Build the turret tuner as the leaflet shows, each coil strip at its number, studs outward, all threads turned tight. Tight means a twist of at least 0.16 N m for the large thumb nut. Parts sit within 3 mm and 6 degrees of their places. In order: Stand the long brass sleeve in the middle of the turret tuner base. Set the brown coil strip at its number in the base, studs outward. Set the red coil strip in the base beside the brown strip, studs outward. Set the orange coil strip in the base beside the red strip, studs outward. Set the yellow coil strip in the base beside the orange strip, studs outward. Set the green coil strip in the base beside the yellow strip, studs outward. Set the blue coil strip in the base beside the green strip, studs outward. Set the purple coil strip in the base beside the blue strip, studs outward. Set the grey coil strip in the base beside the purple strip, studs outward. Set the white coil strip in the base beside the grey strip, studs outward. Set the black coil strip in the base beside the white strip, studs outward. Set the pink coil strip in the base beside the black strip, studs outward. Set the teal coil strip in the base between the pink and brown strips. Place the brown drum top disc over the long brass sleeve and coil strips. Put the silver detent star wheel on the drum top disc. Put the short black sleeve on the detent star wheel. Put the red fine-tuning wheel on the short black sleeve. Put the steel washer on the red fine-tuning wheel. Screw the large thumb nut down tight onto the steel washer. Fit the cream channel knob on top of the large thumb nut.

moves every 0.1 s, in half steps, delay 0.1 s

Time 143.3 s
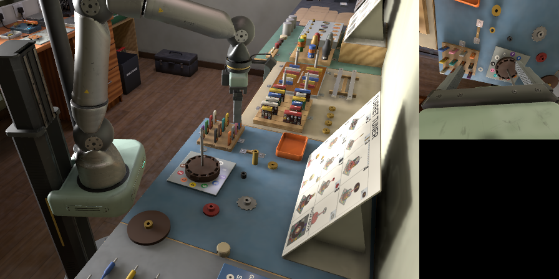C535 R516632476500600500495500400110e428553473

R509512497500500503500
R518524493500500508470
R534548486503500523500
R550566482502500537460
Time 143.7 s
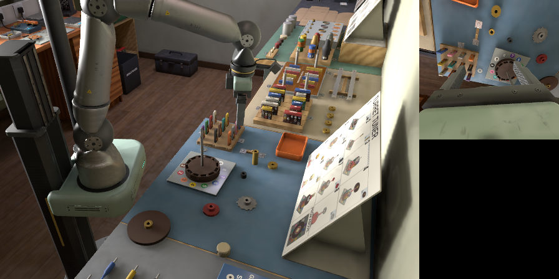C535 R520637475491600501495500400080e438556475

R557574478501500541463
R553570479501500538475
R538554485503500525500
R524534490501500513500
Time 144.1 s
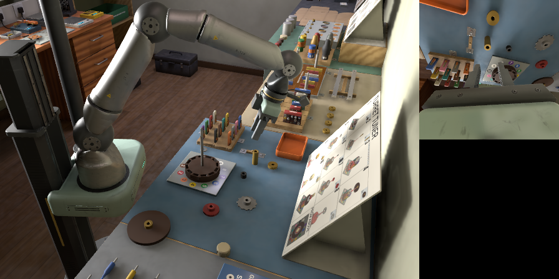C535 R531652471464593502495500400036e466570477

R510514496
hold
R500500500500500500500
hold
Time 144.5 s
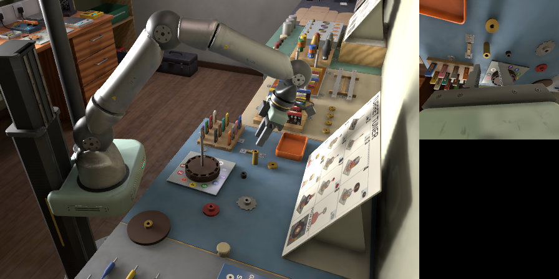C535 R533654470463593502495500400036e469572477

R500500500
hold
hold
R496514504
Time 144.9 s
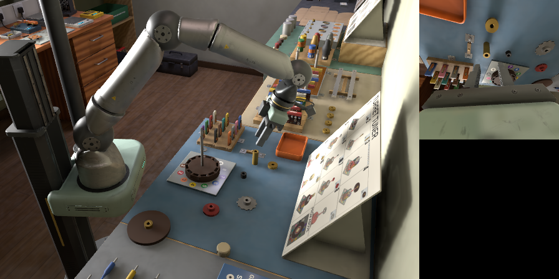C535 R533654470463593502495500400036e469572477

R493530510
R494546508
R497556503
R499552501
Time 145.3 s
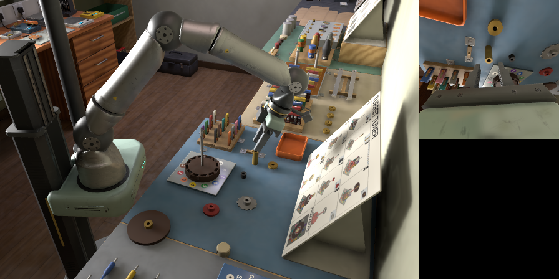C535 R531662471463593502495500400036e469573477

R500538500
R500520500
hold
hold
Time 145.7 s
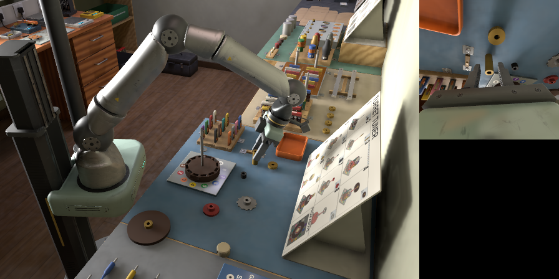C535 R531669471462593502495500400036e472575478

R500500500500500500476
hold
hold
hold
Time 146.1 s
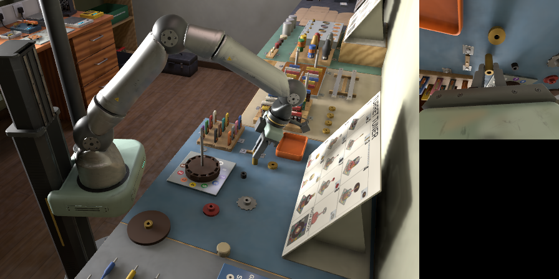C535 R531669471463593502495500400017e472575478

hold
R500500500500500500494
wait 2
R500484500500498500500
R493464499500492500500
R473438493500478500500
R453418487500462500500
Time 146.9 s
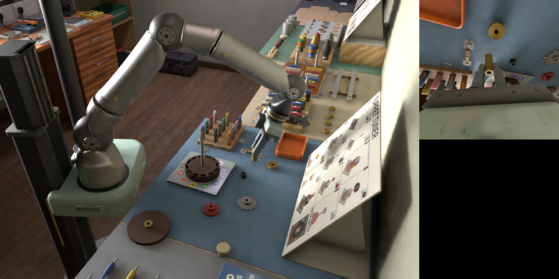C535 R530663471463593500500500400017e470573477

R438410482500448500500
R431414478499436501500
R428418478499430501500
R430420479500428500500
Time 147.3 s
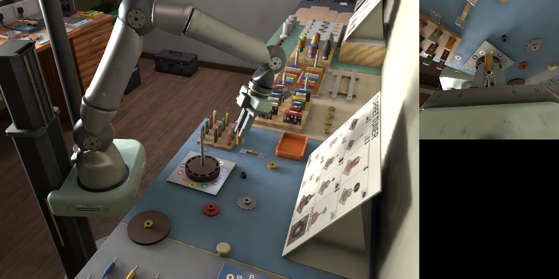C535 R514642466467593482547500412017e447559476

R428418478500428500500
R427420477499432501500
R422428478499442501500
R425444478499452501500
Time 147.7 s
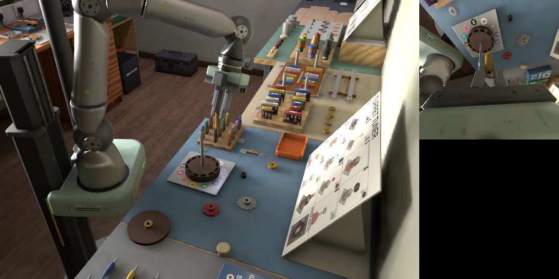C535 R497625461480593468585500447017e421552472

R448480484499468501500
R475514494500484500500
R493518499
hold
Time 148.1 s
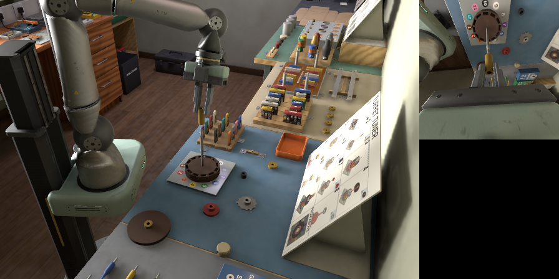C535 R490624459486593465592500461017e410551470

hold
hold
R500506500
R500516500
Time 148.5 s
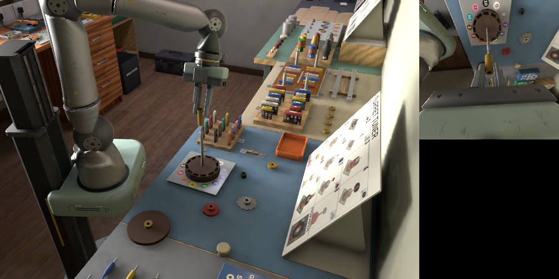C535 R490624459486593465592500461017e410551470

R500532500
R500546500
R501556499
R500562500
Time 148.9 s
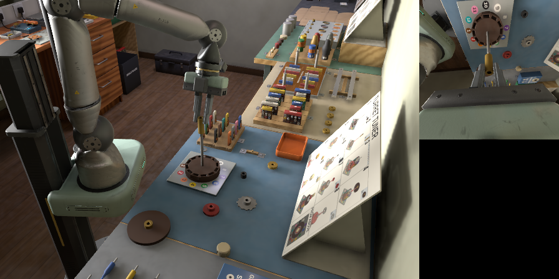C535 R490632459486593465592499461017e412551470

R500564500
R500564500
R500564500
R500562500
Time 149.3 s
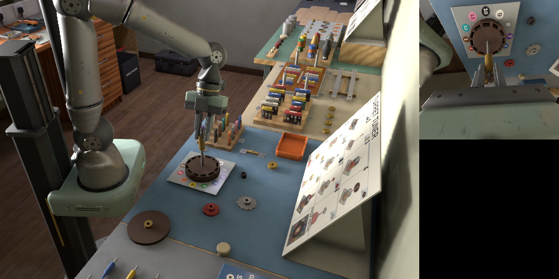C535 R490647459486593465592500461017e417552471

R499556501
R499550501
R499536499
R499520499501500501500
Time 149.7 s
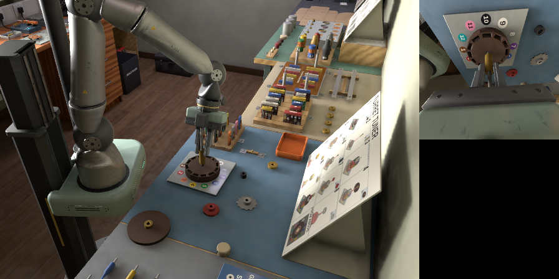C535 R490660459486593465592499461017e425553473

R499508501
hold
hold
R500500500
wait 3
R499500501500500500511
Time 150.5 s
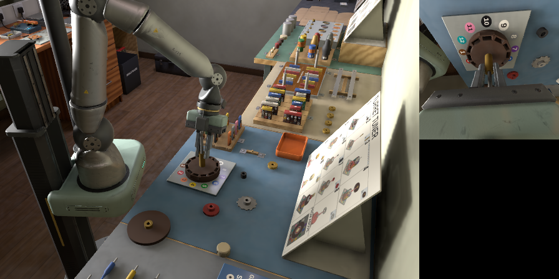C535 R490661459485593466592500461017e426553473

hold
hold
hold
R500494500
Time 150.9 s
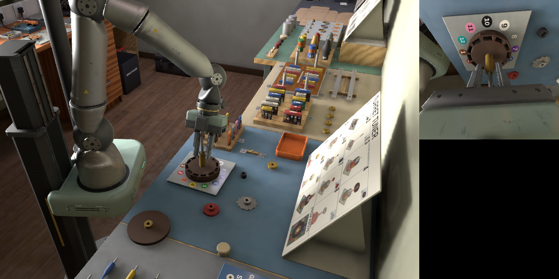C535 R490661459485593466592500461028e425553473

R500480500
R504464510
R511450537
R519454568499500501496
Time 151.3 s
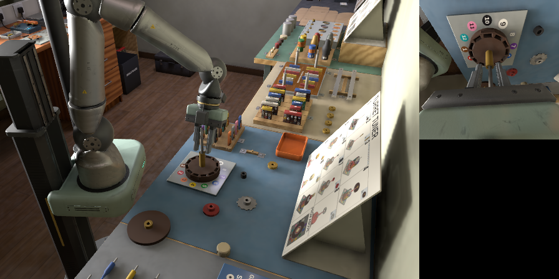C535 R490655461485593466592500461028e423552473

R529476595
R535498611500500500497
R534510615
R531516612500498500497
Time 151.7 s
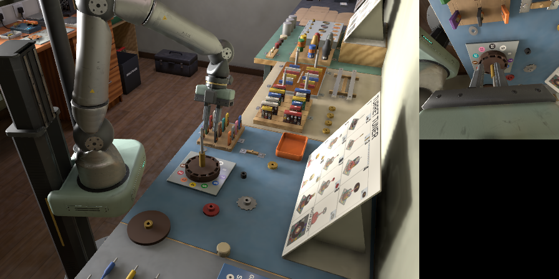C535 R498651486485593465592500461021e432554478

R531522604
R526524587
R516524554
R508518526
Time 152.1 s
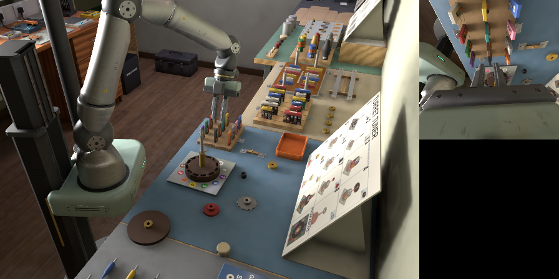C535 R503656504485592465592500462018e443559486

R503510509
hold
hold
hold
hold
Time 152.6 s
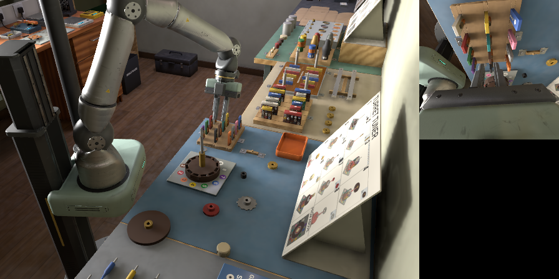C535 R504657506486593465592500462018e444559486

hold
R501500499
hold
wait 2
R501510499
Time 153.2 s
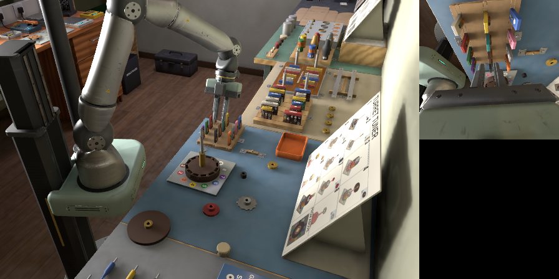C535 R504657505486593465592500462018e444559486

R503522497
R501528499
R500524500
R500514500
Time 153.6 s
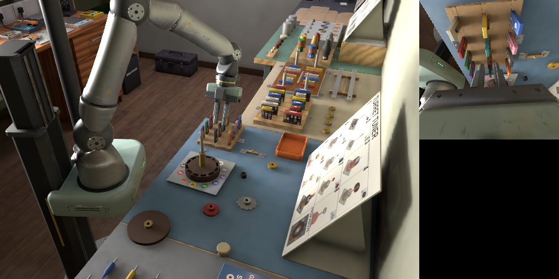C535 R504662505486593465592500462018e446560487

hold
hold
R500500500500500500482
hold
hold
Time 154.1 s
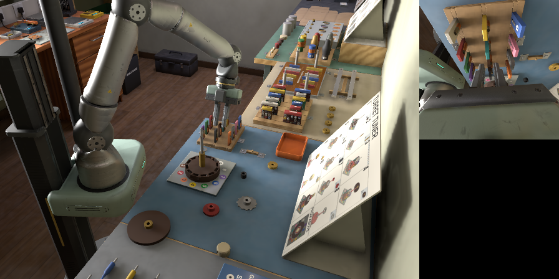C535 R504663505486593465592500462005e446560487

hold
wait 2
R500484500
R500462500
R499432496
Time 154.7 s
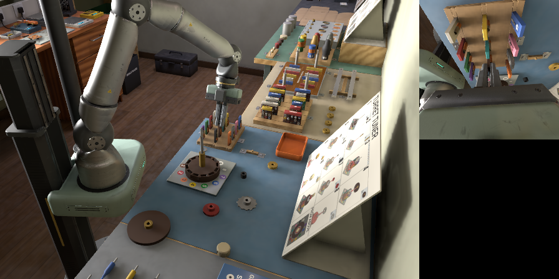C535 R504660505486593465592500462004e445559487

R493408487
R479402464500502500500
R463418439
R450462417500502500500
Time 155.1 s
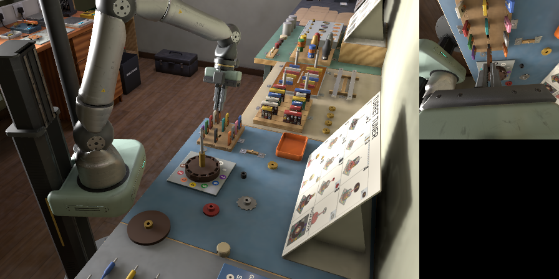C535 R502643501486593465592500461004e436556482

R442508403500504500500
R440534399
R440542402499502501500
R444546409499502501500
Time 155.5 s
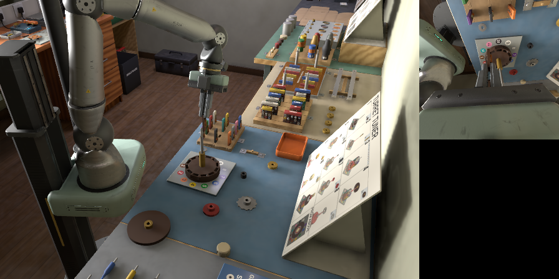C535 R490642481485593466591500459004e420552474

R453546420
R469542449
R488534479
R497520494
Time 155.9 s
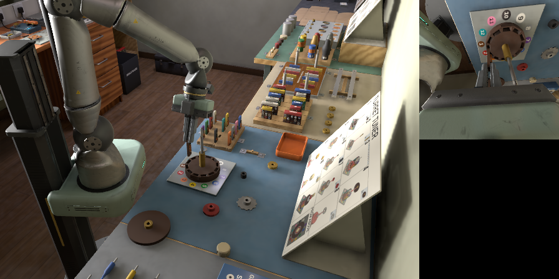C535 R480652464485593466591500459004e412551471

hold
hold
hold
hold
R501508501
